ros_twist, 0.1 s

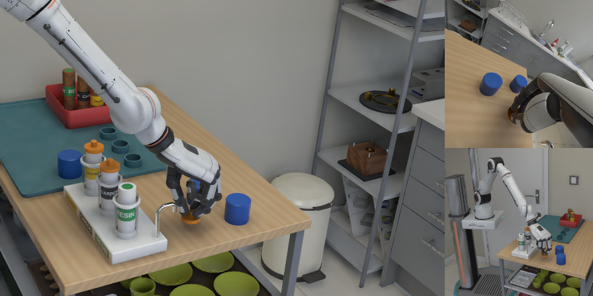R 613 -378 53, 1 1 -100, 82 -57 0, 4, tips 21 54 176, 33 79 178, 8 79 177, -14 57 87, -30 57 78. Base. Camera -385 -1318 915, 67 58 -46, 68 -73 8

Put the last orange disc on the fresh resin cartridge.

twist: {linear: {x: -0.064, y: 0.019, z: 0.214}, angular: {x: 0.00, y: -0.02, z: 0.09}}
gripper: {position: 0.000}
thumb: {thumb_x: 0.000, thumb_y: 0.000, thumb_z: 0.000}
index: {index_x: 0.000, index_y: 0.000, index_z: 0.000}
middle: {middle_x: 0.000, middle_y: 0.000, middle_z: 0.000}
ring: {ring_x: 0.001, ring_y: 0.001, ring_z: -0.013}
little: {little_x: -0.004, little_y: 0.002, little_z: -0.011}
cmd_vel: {linear: {x: 0.000, y: 0.000}, angular: {z: 0.00}}
